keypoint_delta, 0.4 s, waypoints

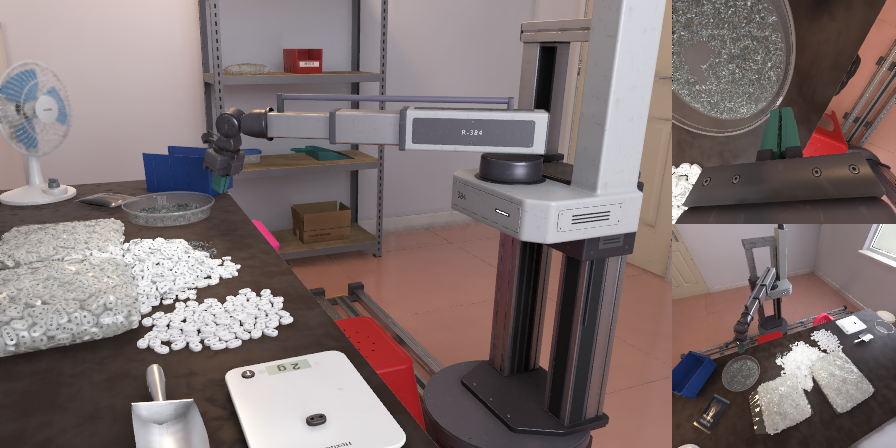R -313 350 1505, -27 94 21, 61 0 79, 2. Base. Camera 1150, 0 29 96, 100 0 0

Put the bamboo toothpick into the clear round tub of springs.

R355499495497497509491497502 B500499500
